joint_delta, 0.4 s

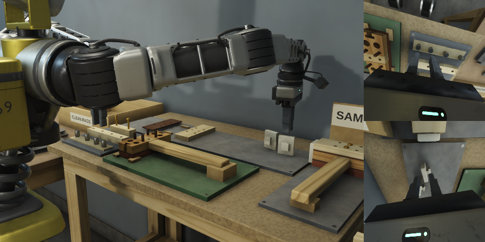R joints 98 30 -108 45 104 -86 -89, 599 -311 949, 0 0 -100, -98 -21 0, 25. L joints 115 46 -112 136 -80 75 -95, 295 146 951, 0 -1 -100, 0 100 -1, 26. Torso joints 387. Base. Camera -303 -725 1220, 72 65 -26, 67 -75 -1

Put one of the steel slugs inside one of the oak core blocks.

R500500500500500500500500 L505540477516484504477500 B500500500
